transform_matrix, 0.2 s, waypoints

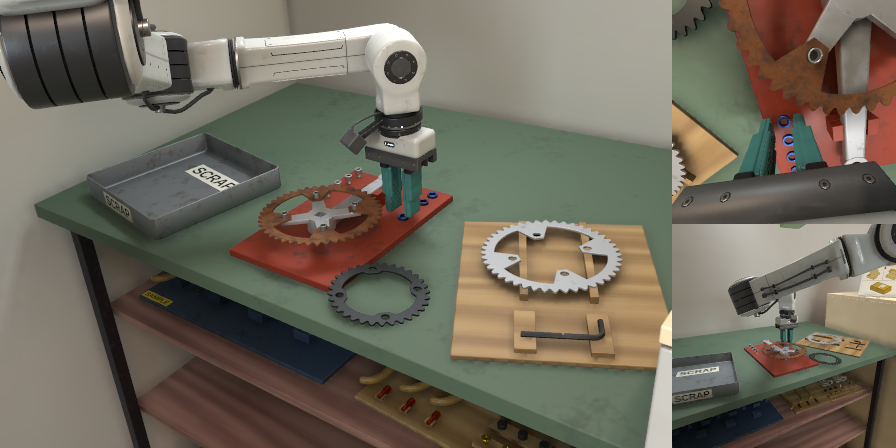R 787 104 37, 0 0 -100, -22 98 0, 24. Base. Camera 131 -680 575, 49 72 -48, 80 -60 -9
matrix: -0.975 -0.221 0.001 0.787 -0.221 0.975 -0.001 0.104 0.000 -0.001 -1.000 0.037; gripper: 0.024
base: 0.000 0.000 0.000

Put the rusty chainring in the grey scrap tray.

matrix: -0.999 0.038 0.000 0.787 0.038 0.999 0.000 0.104 0.000 0.000 -1.000 0.082; gripper: 0.029
